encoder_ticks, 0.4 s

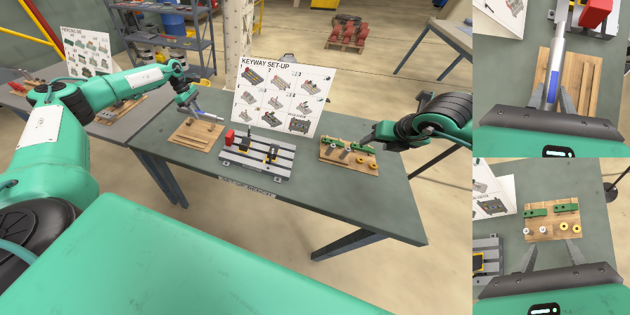R joints 101 55 -100 112 -109 70 57, 640 -261 173, 47 3 -88, 7 -100 0, 60. L joints 86 57 -93 68 -65 79 -83, 676 436 81, 0 -42 -91, -100 0 0, 32. Torso joints 640. Base. Camera 129 30 565, 59 23 -78, 36 -93 0
3192,2671,906,3319,811,2839,2697,60,3021,2691,991,2819,1305,2943,1103,32,640,0,0,2048

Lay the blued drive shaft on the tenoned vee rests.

3192,2672,907,3319,812,2840,2697,60,3088,2696,990,2938,1302,2953,1231,22,639,0,0,2048
